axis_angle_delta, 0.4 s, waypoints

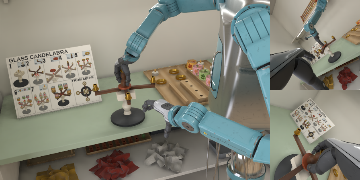R 509 -184 187, 0 -1 -100, 72 -69 0, 35, tips 15 22 124, 24 72 125, 7 72 125. L 325 114 173, 39 -37 -84, -62 57 -54, 96, tips 15 12 123, 21 -106 124, 4 -106 125. Base. Camera 171 1050 763, 21 -87 -44, -98 -19 -8

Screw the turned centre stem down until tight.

right position: -0.1 0.1 0.0; rotation: 0.00 0.01 1.00 51.1; gripper: 2.6; thumb: 0.0 0.5 0.0; index: 0.0 -0.4 0.0; middle: 0.0 -0.5 0.0
left position: 0.0 0.0 0.0
